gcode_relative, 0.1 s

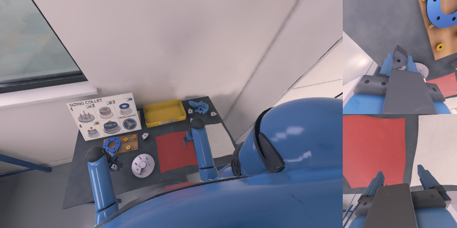R 359 -288 83, 0 0 -100, 0 -100 0, 94. L 394 218 93, 0 0 -100, 64 -77 0, 37. Base. Camera 98 -27 876, 54 -22 -81, -38 -92 0

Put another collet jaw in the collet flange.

T2 G91 G1 X-7.6 Y-7.0 Z8.0 A0.0 B0.0 C3.4 S0.0
